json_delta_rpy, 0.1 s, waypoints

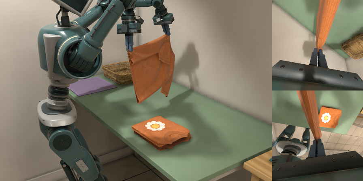R 314 -64 1200, -5 -23 -97, 65 -75 14, 4. L 641 210 1199, 38 15 -92, -62 77 -13, 5. Base. Camera -169 -1510 1579, 31 88 -36, 94 -34 -1

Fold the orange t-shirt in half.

{"right": {"position": {"x": -0.8, "y": 0.6, "z": -0.5}, "rotation": {"roll": -0.1, "pitch": 0.0, "yaw": 0.0}, "grip": 0.05}, "left": {"position": {"x": 0.0, "y": 0.3, "z": 0.0}, "rotation": {"roll": -0.1, "pitch": 0.2, "yaw": -0.2}, "grip": 0.00}, "base": {"forward": -1.2, "left": 14.7, "turn_left": 2.1}}
